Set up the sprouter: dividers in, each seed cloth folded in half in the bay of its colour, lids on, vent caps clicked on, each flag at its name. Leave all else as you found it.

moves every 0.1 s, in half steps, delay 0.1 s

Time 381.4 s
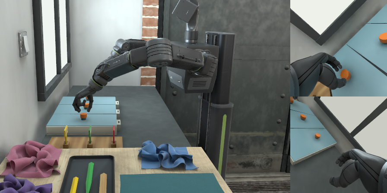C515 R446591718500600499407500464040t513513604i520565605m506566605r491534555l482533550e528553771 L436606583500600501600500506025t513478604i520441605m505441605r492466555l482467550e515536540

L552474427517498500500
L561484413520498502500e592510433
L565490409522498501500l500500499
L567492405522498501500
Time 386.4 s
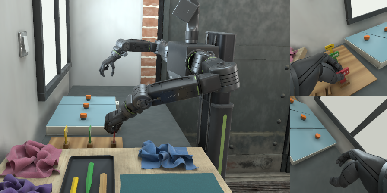C515 R446591717500600500407500464040t513513604i520565605m506566605r491534555l482533550e528553771 L474610531496591542600500509000t512467604i520454605m505455606r492466554l482467549e571553516

Lt503478490i498511495r500500498
Li497510496r500500498l500500498
Lr500500498l500500498
hold
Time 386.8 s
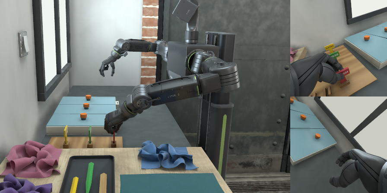C515 R446591717500600499407500464040t513513604i520565605m506566605r491534555l482533550e528553771 L474610531496591542600500509000t513467604i521455605m505455606r492466552l483467547e571553516

Lm500512493r500500498l500500498
hold
L502496501
L502492501r500499498l500499499
L502488501
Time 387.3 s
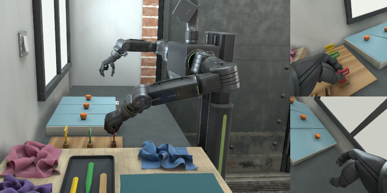C515 R446591717500600500407500464040t513513604i520565605m506566605r491534555l482533550e528553771 L474610531496591542600500509000t512467604i521455605m503455605r492467549l482467544e571553516

L503484500
L503480500
L503476500i497511495r499499499l500499499
L502474501
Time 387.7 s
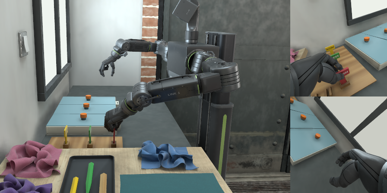C515 R446591717500600500407500464040t513513604i520565605m506566605r491534555l482533550e528553771 L474607531496591542600500509000t512467604i521455605m503455605r492466548l482466543e572553516

L502476501
L502482501
hold
hold
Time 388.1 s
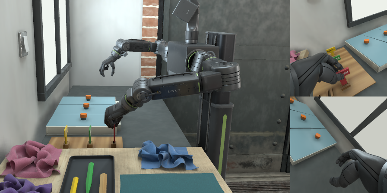C515 R446591717500600499407500464040t513513604i520565605m506566605r491534555l482533550e528553771 L474604531496591542600500509000t513467604i522456605m503455605r491465547l482465543e573552516

hold
L501492506
L501486513
L502476526
L502468538
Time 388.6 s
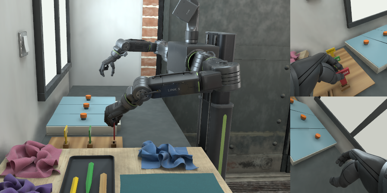C515 R446591717500600500407500464040t513513604i520565605m506566605r491534555l482533550e528553771 L474603532496591542600500509000t513467604i522456605m503455605r491465547l482465543e573552516

L500468559e499488502
L499474578e493484503
L496484595
L495492604t502478490i495511495r500499500
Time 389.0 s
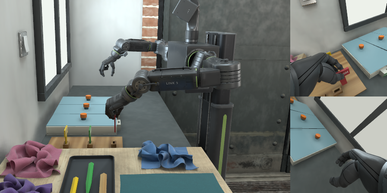C515 R446591717500600500407500464040t513513604i520565605m506566605r491534555l482533550e528552771 L474598542496591542600500509000t513467604i522456605m503455605r491465547l482465543e573550517

L496496610
L495498611
L496500613
L495498614e439474506
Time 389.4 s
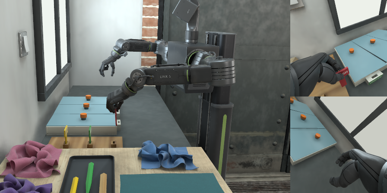C515 R446591718500600500407500464040t513513604i520565605m506566605r491534555l482533550e528553771 L473597561496591542600500509000t512467604i518455605m503456605r491464547l482465543e568548517

L495498614
L494498613
L495500611
L495500611
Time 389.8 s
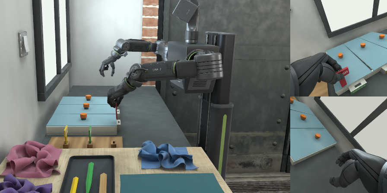C515 R446591718500600500407500464040t513513604i520565605m506566605r491534555l482533550e528553771 L471597580496591541600500509000t512467604i518454605m503456605r491464547l482465543e557544518

L495498611e404484532
L494498613e399486539
L494498613e397486545
L496498613e399490553
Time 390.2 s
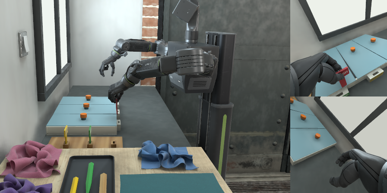C515 R446591718500600500407500464040t513513604i520565605m506566605r491534555l482533550e528553771 L470597599496591541600500509000t512467604i518454605m503456605r491464547l482465543e541541522

L496500613t501478490
L495500611
L495498611
L495498611e409498580
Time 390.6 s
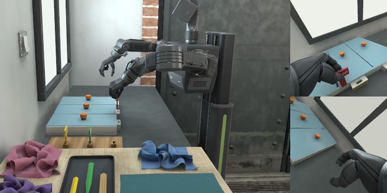C515 R446591718500600500407500464040t513513604i520565605m506566605r491534555l482533550e528553771 L469598618496591542600500509000t511467604i518454605m503456605r491464547l482465543e524540532

L498498611e414496591
L496498610e420498595
L496500610e428502598
L495500611e434504603
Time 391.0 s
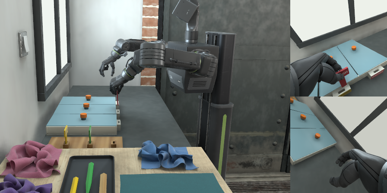C515 R446591718500600500407500464040t513513604i520565605m506566605r491534555l482533550e528553771 L467598637496591542600500509000t511467604i518454605m503456605r491464547l482465543e509539546

L495500611
L496498610
L496502603
L496510593e467514592
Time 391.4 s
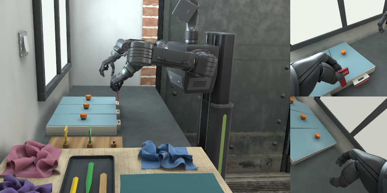C515 R446591718500600500407500464040t513513604i520565605m506566605r491534555l482533550e528553771 L466598656496591542600500509000t511467604i518454605m503456605r491464547l482465543e499540564

L497520574e476518576
L498528555e483520559
L500528534t500478490i499511495
L501524520
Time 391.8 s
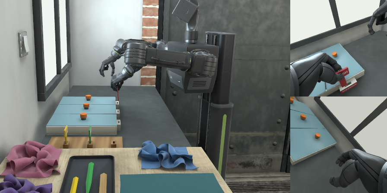C515 R446591718500600499407500464040t513513604i520565605m506566605r491534555l482533550e528553771 L465601669496591542600500509000t511467604i518454605m503456605r491464547l482465543e494543578

hold
L500506503
hold
hold
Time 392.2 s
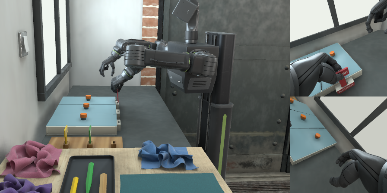C515 R446591718500600499407500464040t513513604i520565605m506566605r491534555l482533550e528553771 L465604671496591542600500509000t511467604i518454605m503456605r491464547l482465543e493545581

hold
hold
hold
L504498498
L503498495
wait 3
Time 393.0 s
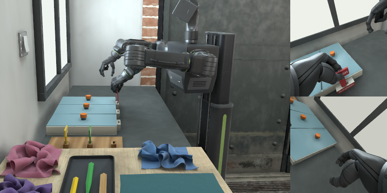C515 R446591718500600499407500464040t513513604i520565605m506566605r491534555l482533550e528553771 L465604670496591542600500509000t511467604i518454605m503456605r491464547l482465543e493545580

hold
L504500501499500504500
L506500502500502507500
L506500502500504510500
L506500502500506510500
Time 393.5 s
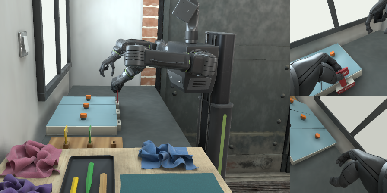C515 R446591718500600499407500464040t513513604i520565605m506566605r491534555l482533550e528553771 L465604670494591542600502509000t511467604i518454605m503456605r491464547l482465543e493545581

L506500502500506510500
Lt499479490
L503498500501502506500
L503498500
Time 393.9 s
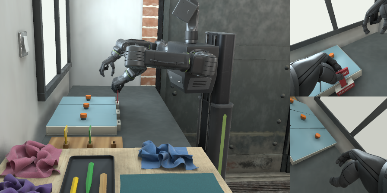C515 R446591718500600499407500464040t513513604i520565605m506566605r491534555l482533550e528553771 L466604671491590542600507506000t510467604i518455605m503456605r491464547l482465543e493546581

hold
L503498500500500500500
hold
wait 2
L501500498500498500500
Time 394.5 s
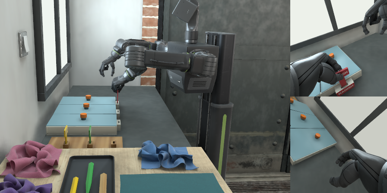C515 R446591718500600499407500464040t513513604i520565605m506566605r491534555l482533550e528553771 L466604671490590542600508506000t510467604i518455605m503456605r491464547l482465543e493546581

L501502498
L501504498
L501506498500498500500
L501506498
L503508500
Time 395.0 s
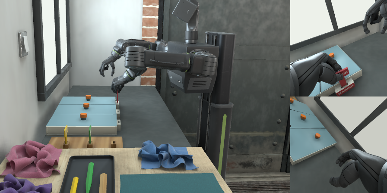C515 R446591718500600499407500464040t513513604i520565605m506566605r491534555l482533550e528553771 L465605671490590542599508507000t510467604i518455605m503455605r491464547l482465543e493547581

L503510500
L504512498
hold
hold
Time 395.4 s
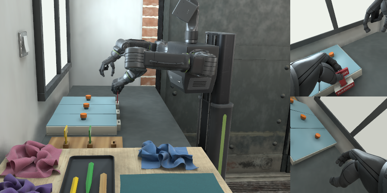C515 R446591718500600499407500464040t513513604i520565605m506566605r491534555l482533550e528553771 L465607671490590542599508507000t510467604i518455605m503455605r491464547l482465543e493548581

hold
hold
L501502498
L501506498
L501510498e499502504
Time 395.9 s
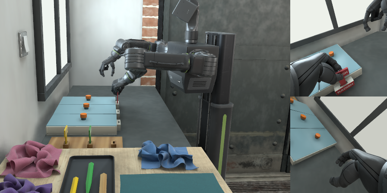C515 R446591718500600499407500464040t513513604i520565605m506566605r491534555l482533550e528553771 L465607671490590542599508507000t510467604i518455605m503455605r491464547l482465543e493549581

L503512500e499502509
L503512500
L503512500
L503510500e500516497
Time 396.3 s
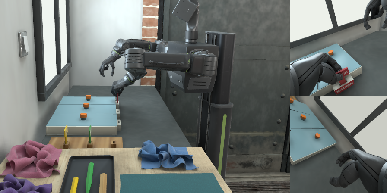C515 R446591718500600499407500464040t513513604i520565605m506566605r491534555l482533550e528552771 L465610671490590542599508507000t510467604i518455605m503455605r491464547l482465543e492549582

L501510498e500524497
L501508498e501528496
L502506497e501528498
Le501522496
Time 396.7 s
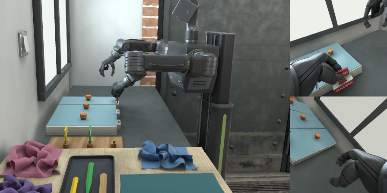C515 R446591718500600499407500464040t513513604i520565605m506566605r491534555l482533550e528553771 L465611671490590542599508507000t510467604i518455605m503455605r491464547l482465543e492552581

L501506498
L501506498
hold
hold
L501504498t500489496i500505498m501507497
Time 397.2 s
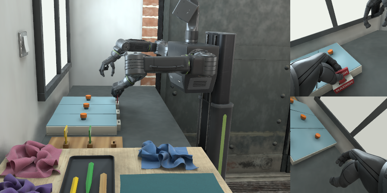C515 R446591718500600499407500464040t513513604i520565605m506566605r491534555l482533550e528553771 L465611671490590542599508507000t510467604i518454605m503455605r491464547l482465543e492554581

L501500498t499500500i500501500m500501500
Lt500501500i500499500m500499500
L503498500t500501500i499498500m499498500
L503494500t500501500i499498500m499498500
L504492498t500502500i500497500m499497500
Lt501508500i501492500m500491500r500500501l500501503
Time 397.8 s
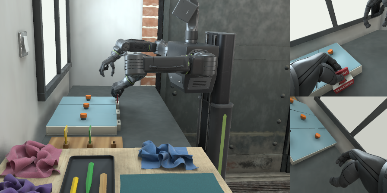C515 R446591718500600499407500464040t513513604i520565605m506566605r491534555l482533550e528553771 L465611671490590542599508507005t510470604i517452605m502453606r491464547l482465543e492554581

Lt501511500i502489500m501488500r500502505
Lt502509500m502490500r500501504l500502505
Lm502495500l500501502
Li501498500m502498500r500500502l500500501
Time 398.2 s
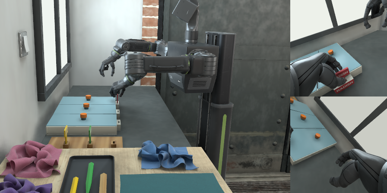C515 R446591718500600499407500464040t513513604i520565605m506566605r491534555l482533550e528553771 L465610671490590542599508507025t511479604i519442605m503442606r491466551l482466546e493554580

L503498500l501500501
Lr500500502
L503496500r500500502
L501488498l500500501
L501478498l500500501
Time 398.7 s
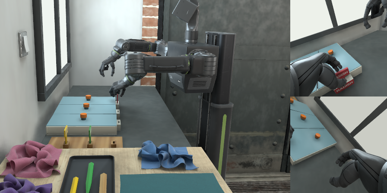C515 R446591718500600499407500464040t513513604i520565605m506566605r491534555l482533550e528553771 L465610671490590542599508507028t512481604i520440605m505440606r492465553l482467548e493554580

L501462496r500500501l500500501
L499450487l500500501e504464488
L494448464497500500500l500500501
L487454439494500501500r500501501
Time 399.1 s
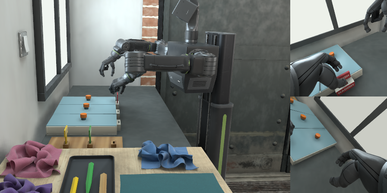C515 R446591718500600499407500464040t513513604i520565605m506566605r491534555l482533550e528553771 L465605670490590542599508507028t512481604i520440605m505440606r492466555l482467549e493551579

L481468413490500500500
L475482397490498500500e529470418
L472492390488498499500
L472496387488498499500
